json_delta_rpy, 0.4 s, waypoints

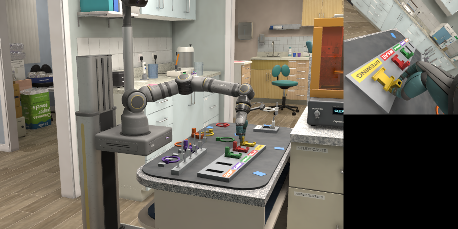R 579 26 55, 5 1 -100, -9 -100 -1, 10, tips 12 23 104, 13 54 105, 6 38 52. Base. Camera 970 -1558 481, -41 89 -19, 91 41 -1

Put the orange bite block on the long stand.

{"arm": {"position": {"x": -0.4, "y": 0.1, "z": 2.8}, "grip": 0.20, "thumb": {"thumb_x": 0.6, "thumb_y": -3.8, "thumb_z": 0.0}, "index": {"index_x": 0.0, "index_y": 4.6, "index_z": 0.0}, "middle": {"middle_x": -0.6, "middle_y": -0.6, "middle_z": 8.2}}, "base": {"forward": 0.0, "left": 0.2, "turn_left": 0.0}}
